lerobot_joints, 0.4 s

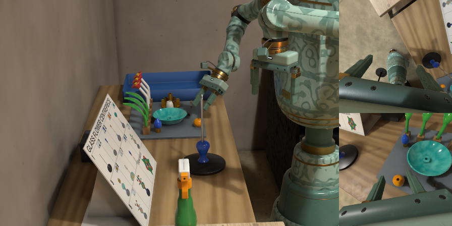R joints -12 74 -35 131 6 -46 -98, 343 -302 99, 68 18 -71, 25 -97 0, 54. L joints 117 67 -103 110 -118 118 -152, 409 345 361, -1 0 -100, 42 -91 0, 110. Torso joints 422. Base. Camera 1118 1500 847, -31 -88 -37, -94 35 -4
{"right_j1.pos": -12.0, "right_j2.pos": 74.4, "right_j3.pos": -35.3, "right_j4.pos": 131.4, "right_j5.pos": 6.3, "right_j6.pos": -45.9, "right_j7.pos": -97.6, "right_grip.pos": 49, "left_j1.pos": 117.1, "left_j2.pos": 67.1, "left_j3.pos": -102.6, "left_j4.pos": 110.3, "left_j5.pos": -117.8, "left_j6.pos": 117.8, "left_j7.pos": -152.1, "left_grip.pos": 100, "t1.pos": 422.5, "forward.pos": 0.0, "left.pos": 0.0, "turn_left.pos": 0.0}

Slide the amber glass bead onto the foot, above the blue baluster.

{"right_j1.pos": -8.6, "right_j2.pos": 67.5, "right_j3.pos": -38.7, "right_j4.pos": 123.9, "right_j5.pos": 4.7, "right_j6.pos": -42.7, "right_j7.pos": -102.7, "right_grip.pos": 49, "left_j1.pos": 117.1, "left_j2.pos": 67.1, "left_j3.pos": -102.6, "left_j4.pos": 110.3, "left_j5.pos": -117.8, "left_j6.pos": 117.8, "left_j7.pos": -152.1, "left_grip.pos": 100, "t1.pos": 422.4, "forward.pos": 0.1, "left.pos": 0.1, "turn_left.pos": 0.0}
